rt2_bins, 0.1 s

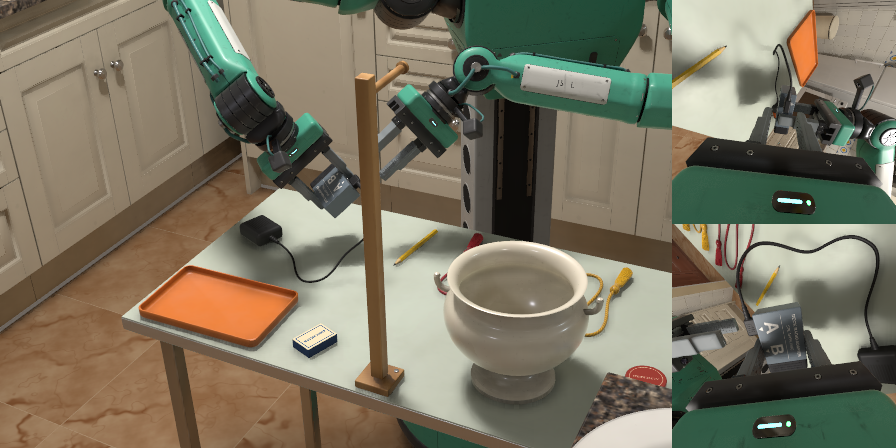R 342 -430 106, -8 59 -80, 13 -79 -60, 55. L 361 -358 150, 11 -78 -61, 9 -60 79, 36. Camera 1695 -558 825, -86 8 -50, 13 99 -6

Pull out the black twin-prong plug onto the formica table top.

0 128 128 128 128 128 128 152 130 121 125 128 128 128 172
